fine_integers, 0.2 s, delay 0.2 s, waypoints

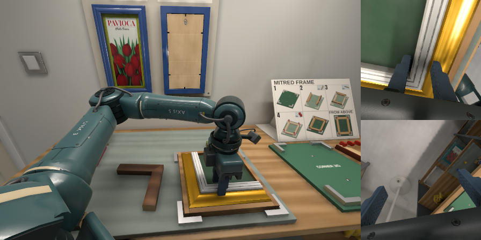R 323 -355 337, 0 0 -100, 0 100 0, 110. L 391 146 50, 1 0 -100, -74 -67 0, 32. Base. Head 37 24. Camera 103 56 366, 73 56 -40, 61 -79 0
32315,-35535,33667,19,-31411,12,11000,39080,14608,5047,28730,-12700,94,3202,0,0,0,6544,4159

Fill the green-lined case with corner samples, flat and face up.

32313,-35541,33666,18,-31411,11,11000,38978,14897,6347,28786,-12741,338,5194,3,-20,-5,6410,4159
